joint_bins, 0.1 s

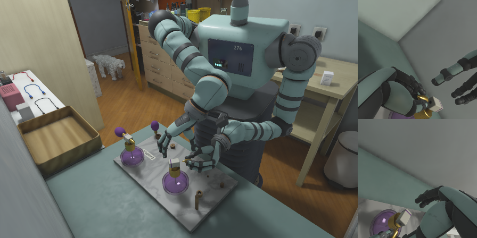R joints 122 10 -107 68 123 -100 153, 540 66 171, 0 0 -100, 74 -68 0, 71, tips 13 -2 105, 20 81 105, 5 81 105. L joints 6 2 -22 117 -22 -40 141, 516 84 123, 74 -67 4, -66 -72 21, 4, tips 12 -31 104, 20 -49 105, 5 -47 105. Torso joints 225. Base. Camera 897 349 591, -65 -51 -57, -59 81 -4

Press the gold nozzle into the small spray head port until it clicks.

128 128 128 128 128 128 128 224 128 128 128 128 128 128 128 128 128 128 128 128 128 128 128 128 0 128 128 128 128 128 128 128 128 128 128 128 128 128
